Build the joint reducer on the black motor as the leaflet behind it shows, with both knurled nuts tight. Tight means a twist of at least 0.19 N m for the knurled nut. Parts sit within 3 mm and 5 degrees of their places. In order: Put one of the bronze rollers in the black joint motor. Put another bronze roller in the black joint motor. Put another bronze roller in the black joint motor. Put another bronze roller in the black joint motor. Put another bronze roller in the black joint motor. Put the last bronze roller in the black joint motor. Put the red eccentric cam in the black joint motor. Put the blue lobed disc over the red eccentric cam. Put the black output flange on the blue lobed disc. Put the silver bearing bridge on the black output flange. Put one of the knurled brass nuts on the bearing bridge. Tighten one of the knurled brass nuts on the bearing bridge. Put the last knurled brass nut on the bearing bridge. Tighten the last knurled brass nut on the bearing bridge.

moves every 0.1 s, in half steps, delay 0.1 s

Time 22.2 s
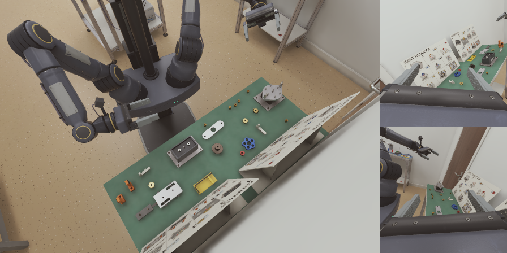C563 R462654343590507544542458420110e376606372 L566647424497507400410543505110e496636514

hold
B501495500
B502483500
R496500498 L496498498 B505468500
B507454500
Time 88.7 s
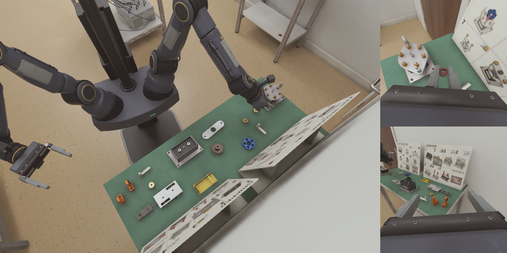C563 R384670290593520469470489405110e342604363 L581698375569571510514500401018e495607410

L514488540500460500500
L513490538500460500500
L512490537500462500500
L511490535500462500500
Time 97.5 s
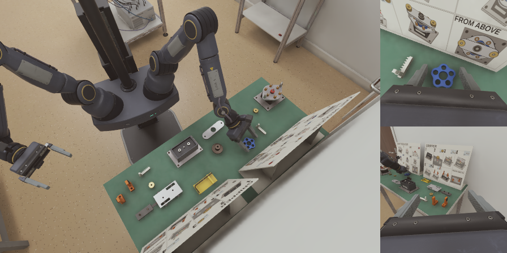C563 R384670290593520469470489405110e342604363 L561719335561568460445500416072e504615397

hold
L500498503500500500460
L498500501500500500460
L498500501500500500460
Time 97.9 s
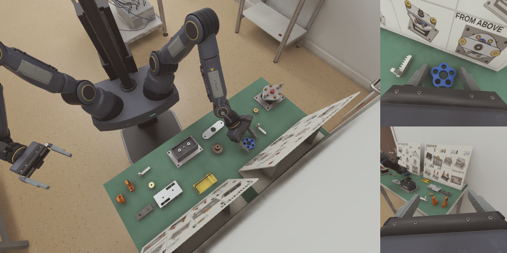C563 R384670290593520469470489405110e342604363 L561720335561568460445500416072e504615397

hold
L500498503500500500460
L500498503500500500490
L500498503500500500490
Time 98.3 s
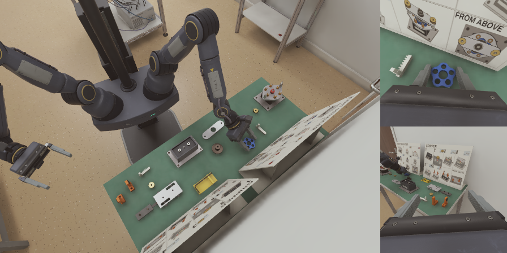C563 R384670290593520469470489405110e342604363 L561720335561568460445500416057e504615397

L498498501500500500490
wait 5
L501480502
L502460506
L507448518
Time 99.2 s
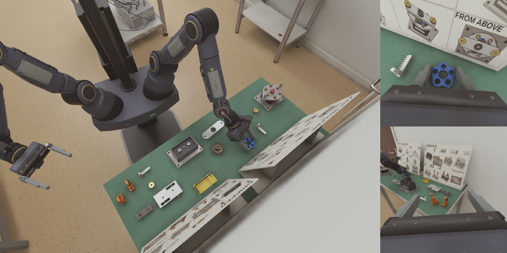C563 R384670290593520469470489405110e342604363 L561719335561568460445500416057e503614398

L515450531500498500500
L522460539500484500500
L523468544500470500500
L522474546500464500500
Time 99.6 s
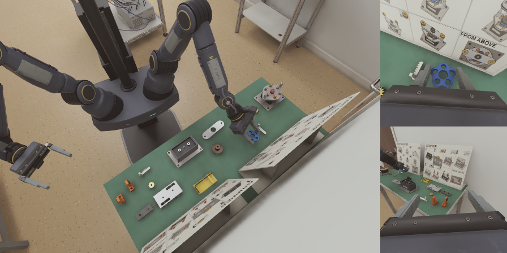C563 R384670290593520469470489405110e342604363 L564709340563568463449500414057e497609403

L527474555500462500500
L530474563502462499500
L531474567502460499500
L532474572500460500500
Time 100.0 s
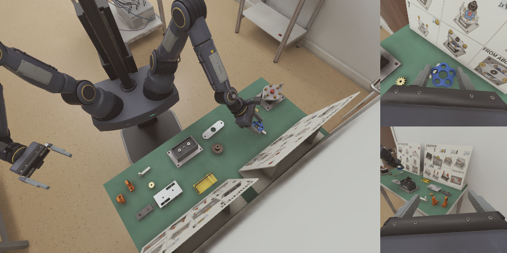C563 R384670290593520469470489405110e342604363 L569704351570568480473500404057e494607405

L532472572500460500500
L532472572500462500500
L532474572500460500500
L531474570500460500500
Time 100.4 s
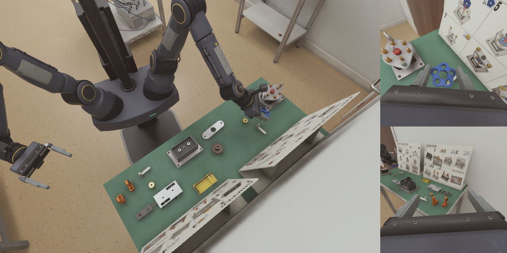C563 R384670290593520469470489405110e342604363 L576699365573569501501500400057e494606408

L531474570500460500500
L527478565502462499500
L525482562502462499500
L523484556500462500500
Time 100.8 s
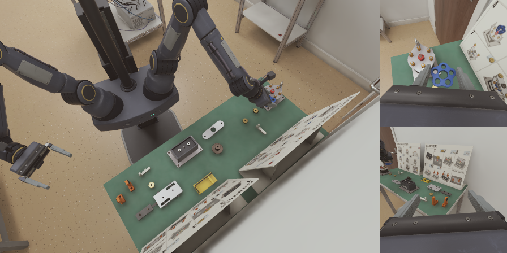C563 R384670290593520469470489405110e342604363 L583694379570569521529500404057e495607409

L520486553500462500500
L518492550500462500500
L517498546500466500500
L519506549502478499500
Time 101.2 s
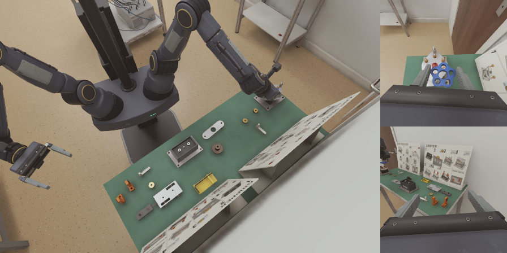C563 R384670290593520469470489405110e342604363 L587691390562569539553500415057e497609405

L522514549
L519522539
L512526524
L503518510
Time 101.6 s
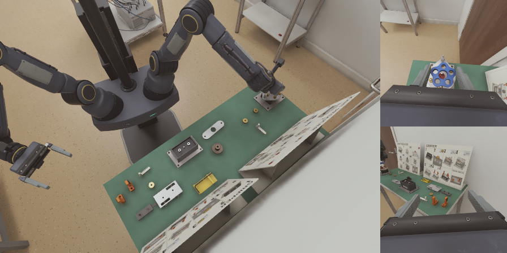C563 R384670290593520469471489405110e342604363 L591694399558568545561500421057e501611404

L499506506
hold
hold
L498508501
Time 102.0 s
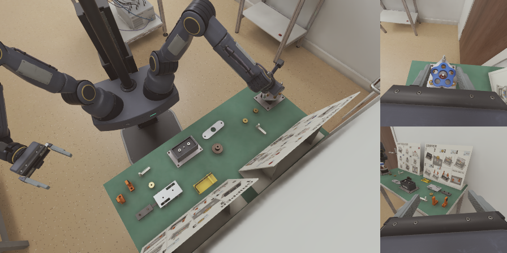C563 R384670290593520469470489405110e342604363 L592697400558568545561500421057e502611403

L500516500
L500522500
L498522501
L497520503
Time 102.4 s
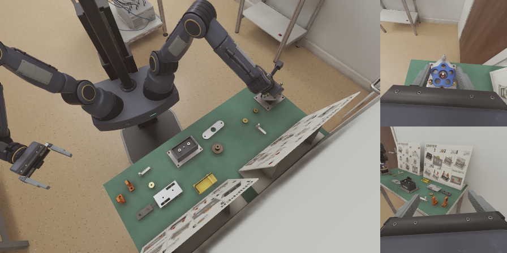C563 R384670290593520469470489405110e342604363 L592700400558568545561501421057e502612402

L498520501
L498520501
L500520503
L500512503
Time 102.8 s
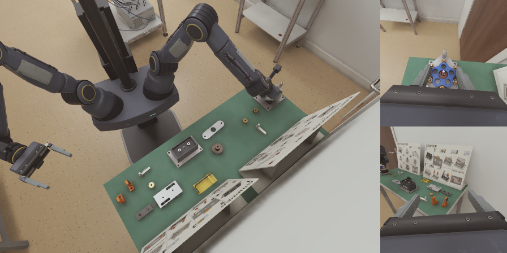C563 R384670290593520469470489405110e342604363 L592705400558568545561501421057e504614399

hold
L498498501498500501500
hold
hold
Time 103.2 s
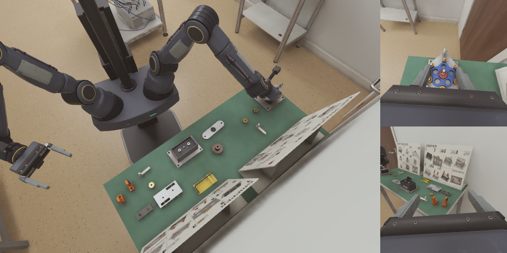C563 R384670290593520469470489405110e342604363 L592706400558568545561500421057e504615399

L498500501500500500510
L498500501500500500507
hold
hold
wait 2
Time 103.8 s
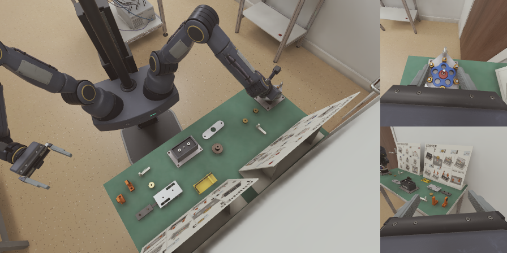C563 R384670290593520469470489405110e342604363 L592706400557568545561500421064e504615399

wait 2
L498478501
L496460498
L486456486499500498500
L473466476500502500473
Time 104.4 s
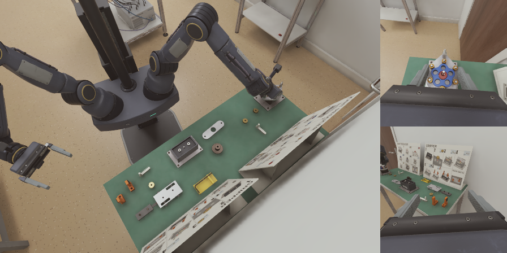C563 R384670290593520469470489405110e342604363 L592702400557569545561500421064e503613401

L469476468501516502500
L472486469501530502500
L472492466500536503500
L470496463501538504500
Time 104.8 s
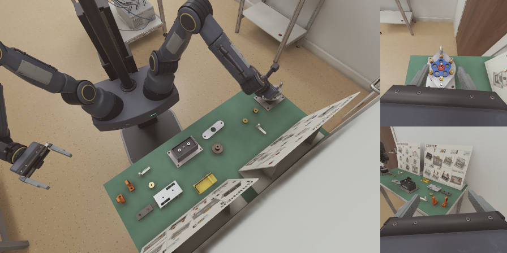C563 R384670290593520469470489405110e342604363 L586697394562569539552501415064e498609405

L463498458501538504500
L459500456501538504500
L458502452501538504500
L455502451501538504500
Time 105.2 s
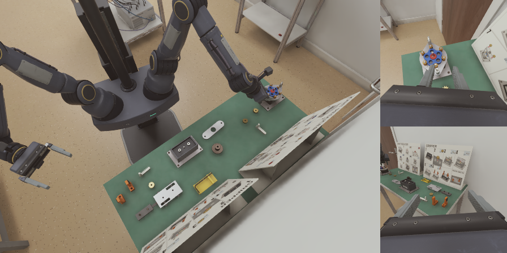C563 R384670290593520469470489405110e342604363 L579697385568570522528503404037e494606412

L453502448501538504500
L451502447501540504500
L451502449501538504500
L450502448499538506500
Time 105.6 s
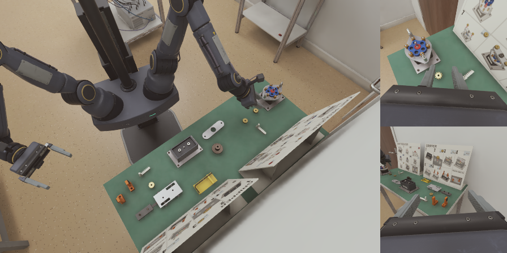C563 R384670290593520469470489405110e342604363 L570698374569572503500505400037e491604418

L450504448499540506500
L451504449501540504500
L450502451501538504500
L448502449501538504500
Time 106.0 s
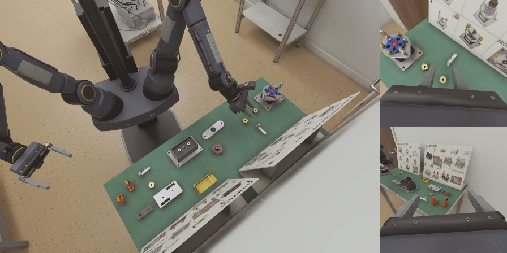C563 R384670290593520469471489405110e342604363 L559699363565574485472505404037e490603422

L450502451500538503500
L448502449499540506500
L448502449499540506500
L450502451501538504500
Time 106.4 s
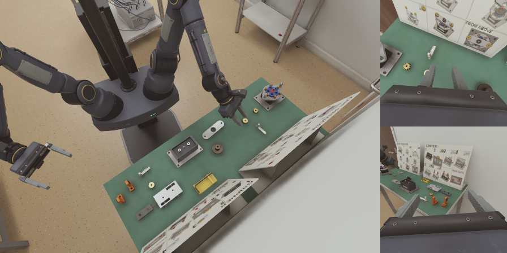C563 R384670290593520469470489405110e342604363 L548699352556576468446504416037e489603424

L448504452501538504500
L451504455501538504500
L452504457501538504500
L454506460501538504500
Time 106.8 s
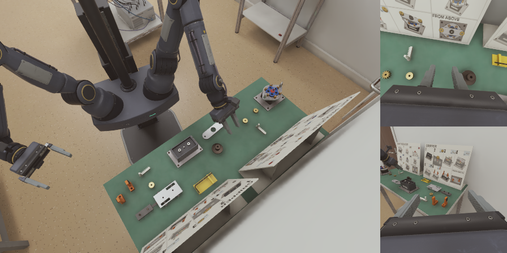C563 R384670290593520469470489405110e342604363 L538700342543578455425503433037e490603423

L459506466499538506500
L461508467501538504500
L462512469500528503500
L465518469498516501500
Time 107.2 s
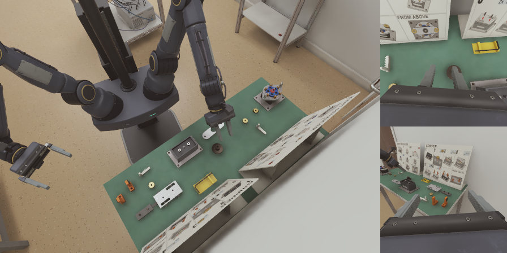C563 R384670290593520469470489405110e342604363 L529702334527580446410501456037e493604422

L470522476
L478524482500502500500
L488516492
hold
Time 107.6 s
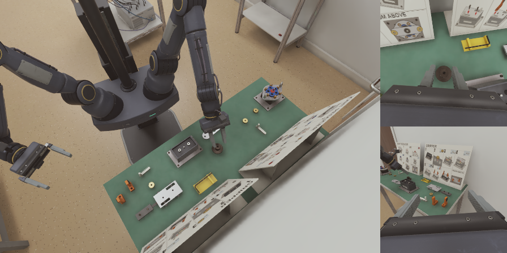C563 R384670290593520469470489405110e342604363 L523706329523580444407500462037e494605416

hold
hold
L500512503
L500526503
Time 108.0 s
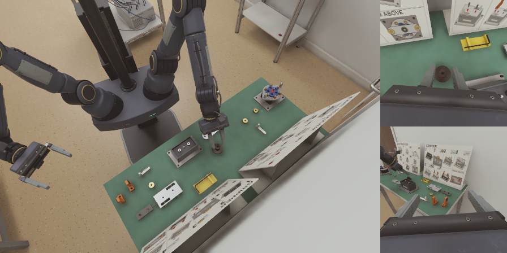C563 R384670290593520469470489405110e342604363 L523707328523580444407500462037e494605415

L500534503
L501530502
L501526502
L500524503
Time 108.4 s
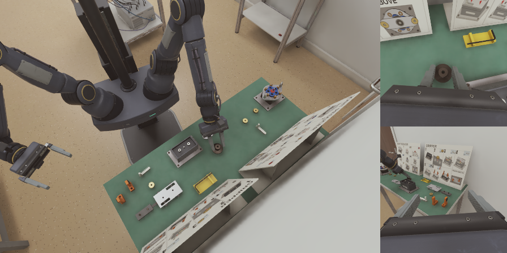C563 R384670290593520469470489405110e342604363 L523714328523580444407500462037e493606408

L500514503
hold
hold
L500500503500500500463
hold
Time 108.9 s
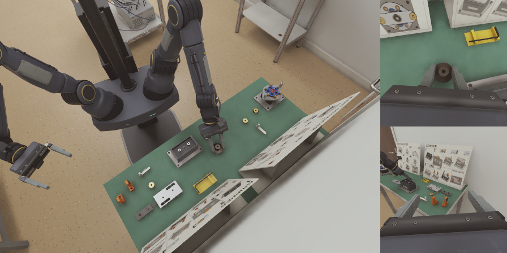C563 R384670290593520469470489405110e342604363 L523716328523580444407500462037e491606403

hold
hold
hold
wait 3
L500482503
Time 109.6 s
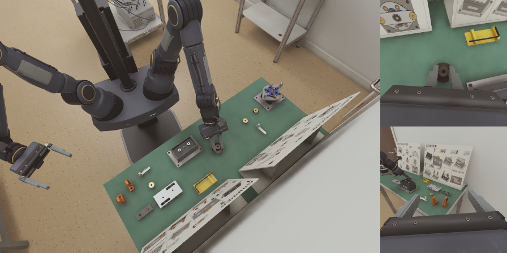C563 R383670290593520469470489405110e342604363 L523717328523580444407500462023e491606403

L501464504
L515454516500498500500
L530456530500492500500
L545462546498482501500
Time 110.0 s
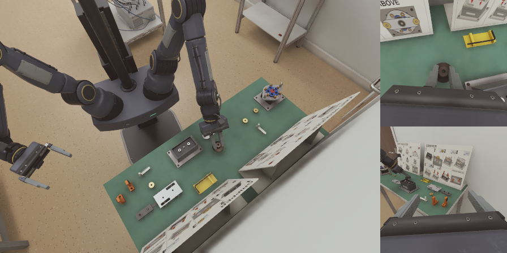C563 R383670290593520469471489405110e342604363 L524711330523580445408500462023e494606412

L556466560497470500500
L568470571500466500500
L575470576500464500500
L581470581500464500500
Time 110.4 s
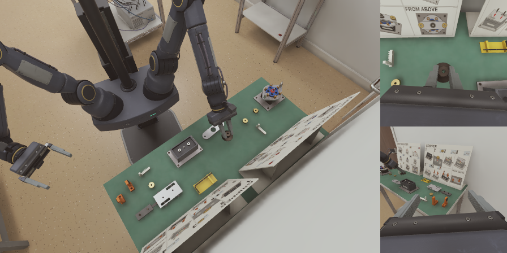C563 R383670290593520469471489405110e342604363 L535704341532580449416500446023e493604423

L580468582502464499500
L578468583502464499500
L578468583500464500500
L581468584499464498500
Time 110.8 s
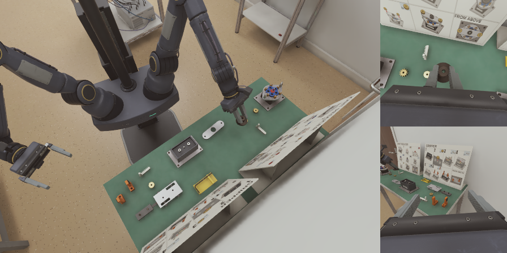C563 R384670290593520469471489405110e342604363 L552698357544580460432500426023e490603431

L578468583499464498500
L575470583500464500500
L574472582500464500500
L571476578502464499500
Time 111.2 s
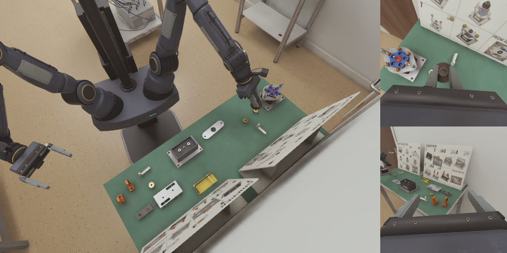C563 R384670290593520469471489405110e342604363 L568692374553580472453499411023e488603435

L569480575502462499500
L559488566500462500500
L549496558500468500500
L547508552500480497500
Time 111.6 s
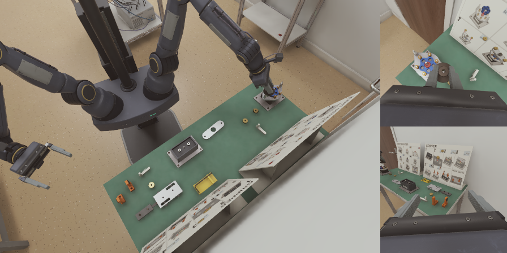C563 R384670290593520469470489405110e342604363 L582689389558580487479500402023e490603432

L545520549
L531528534500498500500
L516528520
L505518509
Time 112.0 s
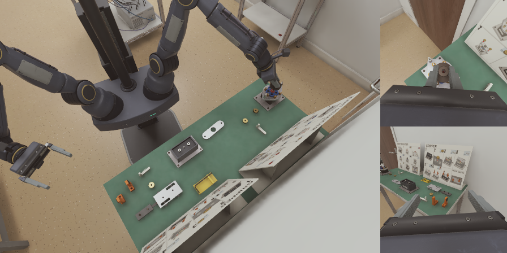C563 R384670290593520469470489405110e342604363 L591693398560580493488500401023e495605428

hold
hold
hold
hold
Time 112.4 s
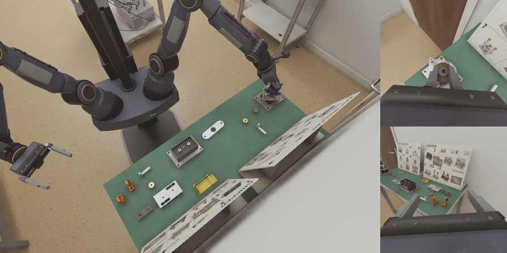C563 R384670290593520469470489405110e342604363 L592695399559580493488500401023e496606427

hold
L497496500
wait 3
L497508503
L496516501
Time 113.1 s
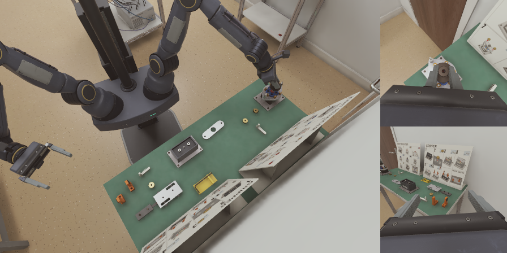C563 R384670290593520469470489405110e342604363 L592695398560580493488500401023e496606427

L497522500
L498520501
L498522501
L498520501
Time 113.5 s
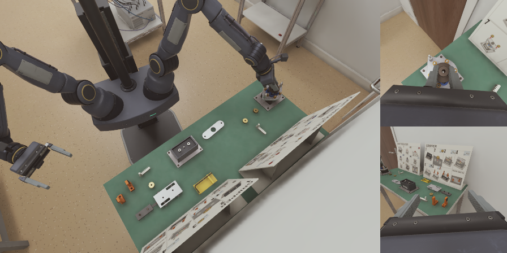C563 R384670290593520469470489405110e342604363 L592700399560580493488500401023e497606426

hold
L497502503
hold
hold
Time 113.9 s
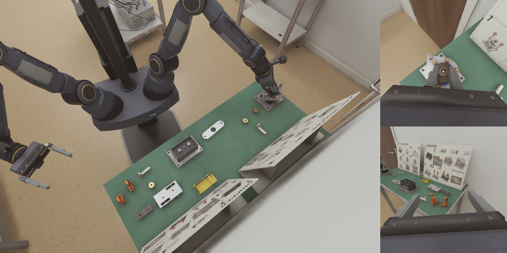C563 R384670290593520469470489405110e342604363 L592702399560580493488500401023e499607424

L498498501500500500510
L498498501500500500507
hold
hold
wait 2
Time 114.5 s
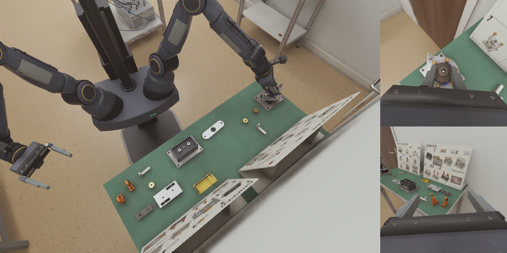C563 R384670290593520469470489405110e342604363 L592702398560580493488500401033e499607424

hold
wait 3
L498482501
L497466500500500500521
L487462493
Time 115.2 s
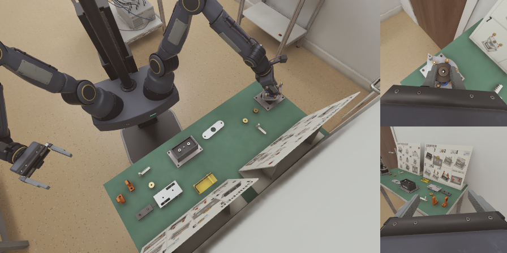C563 R384670290593520469470489405110e342604363 L592700399560580493488500401030e498607425

L472474484498498501500
L454490475498488504500
L441500465498476507500
L425508455498468510500
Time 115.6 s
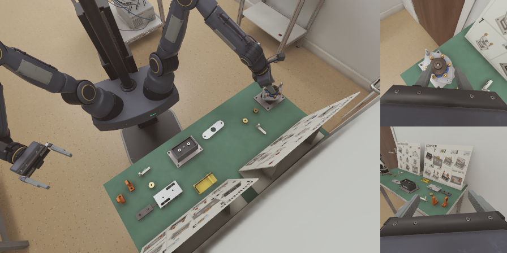C563 R384670290593520469470489405110e342604363 L585696394558581495493499400051e494605428

L417514452498468510500
L410516447498468510500
L410518447498468510500
L409518448496468511500
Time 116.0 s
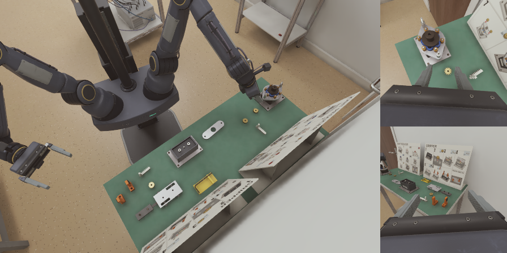C563 R384670290593520469470489405110e342604363 L568699384553585507516498401051e492604426

L406520445496468511500
L406520445496468511500
L409520445498468510500
L408518444496468511500
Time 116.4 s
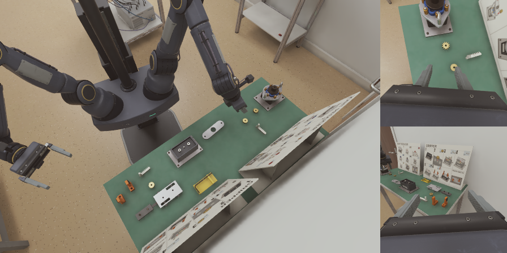C563 R384670290593520469470489405110e342604363 L548703373544588516538497408051e492604420

L410518447496468511500
L413520450496466511500e490506441
L421524453498468510500
L433526459496476508500
